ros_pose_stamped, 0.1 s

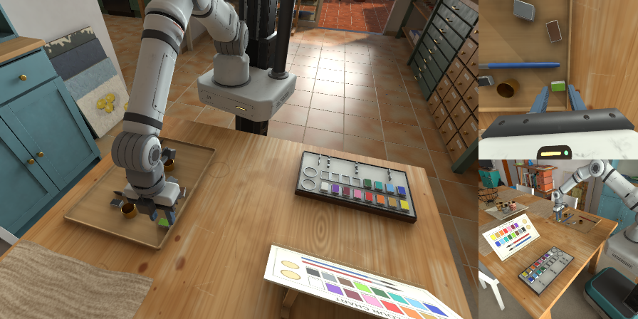R 674 184 40, 0 1 -100, -31 95 1, 38. Camera 866 519 574, -62 -36 -70, -52 86 1
pose: {position: {x: 0.6741, y: 0.1836, z: 0.0396}, orientation: {x: -0.155, y: 0.988, z: 0.003, w: 0.002}}
gripper: {position: 0.0384}

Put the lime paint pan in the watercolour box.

pose: {position: {x: 0.6737, y: 0.1841, z: 0.0363}, orientation: {x: -0.156, y: 0.988, z: 0.003, w: 0.002}}
